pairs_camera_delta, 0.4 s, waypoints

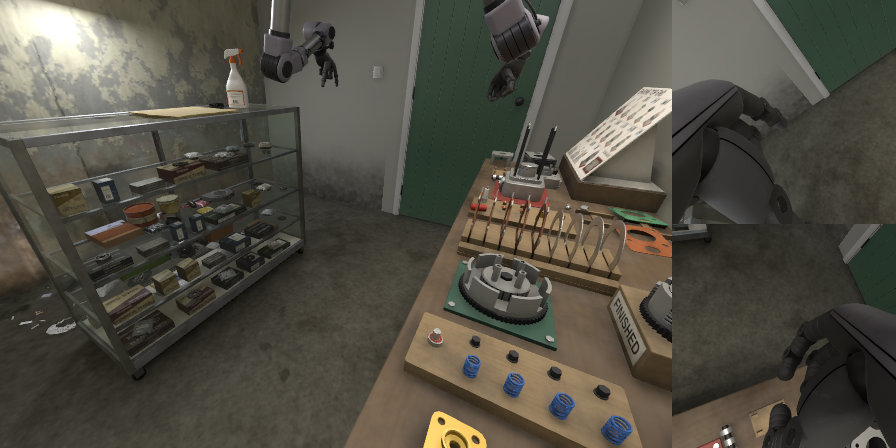R 599 -453 1022, -8 100 0, -18 -1 98, 10, tips 16 29 108, 22 64 109, 5 43 74, -11 40 66, -27 38 60. L -33 -666 1334, -1 89 46, -48 40 -78, 71, tips 15 12 123, 26 -104 124, 5 -44 75, -11 -40 66, -27 -38 60. Base. Camera 1143, 1 -89 -46

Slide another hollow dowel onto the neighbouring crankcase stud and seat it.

R: position x=+0 y=+1 z=+0 rotation rx=-0.1 ry=-0.2 rz=-0.1 grip=+1 thumb thumb_x=+0 thumb_y=-1 thumb_z=+0 index index_x=+0 index_y=+0 index_z=-1 middle middle_x=+0 middle_y=+0 middle_z=+0 ring ring_x=+0 ring_y=+0 ring_z=+0 little little_x=+0 little_y=+0 little_z=+0 | L: position x=+0 y=+0 z=+0 rotation rx=+0.0 ry=+0.0 rz=-0.1 grip=+1 thumb thumb_x=+0 thumb_y=+0 thumb_z=+0 index index_x=+0 index_y=-1 index_z=+0 middle middle_x=+0 middle_y=+0 middle_z=+0 ring ring_x=+0 ring_y=+0 ring_z=+0 little little_x=+0 little_y=+0 little_z=+0 | base forward=+0 left=+1 turn_left=-12.7
